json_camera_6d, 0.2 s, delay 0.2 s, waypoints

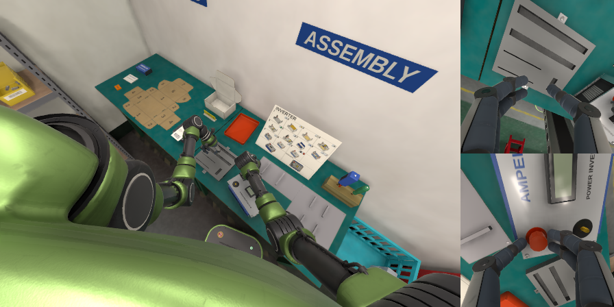R 105 127 989, -10 53 84, -86 38 -34, 33, tips 0 -25 145, 12 24 146, -12 24 146. L -111 -11 998, 1 49 87, 95 27 -16, 30, tips 0 24 146, 12 -23 146, -12 -23 146. Base. Camera 1015, 0 -49 -87
{"right": {"position": [0.105, 0.127, 0.989], "rotation": [0.501, 0.757, -0.420, -0.859, 0.378, -0.344], "gripper": 0.033, "thumb": [0.000, -0.025, 0.145], "index": [0.012, 0.024, 0.146], "middle": [-0.012, 0.024, 0.146]}, "left": {"position": [-0.111, -0.011, 0.998], "rotation": [0.309, -0.830, 0.465, 0.951, 0.267, -0.157], "gripper": 0.030, "thumb": [0.000, 0.024, 0.146], "index": [0.012, -0.023, 0.146], "middle": [-0.012, -0.023, 0.146]}, "base": [0.000, 0.000, 0.000]}

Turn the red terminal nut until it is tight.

{"right": {"position": [0.105, 0.127, 0.989], "rotation": [0.997, 0.072, -0.036, -0.079, 0.812, -0.578], "gripper": 0.021, "thumb": [0.000, -0.020, 0.145], "index": [0.012, 0.016, 0.146], "middle": [-0.012, 0.017, 0.146]}, "left": {"position": [-0.111, -0.011, 0.997], "rotation": [0.313, -0.828, 0.465, 0.950, 0.271, -0.158], "gripper": 0.030, "thumb": [0.000, 0.025, 0.145], "index": [0.012, -0.023, 0.147], "middle": [-0.012, -0.023, 0.147]}, "base": [0.000, 0.000, 0.000]}
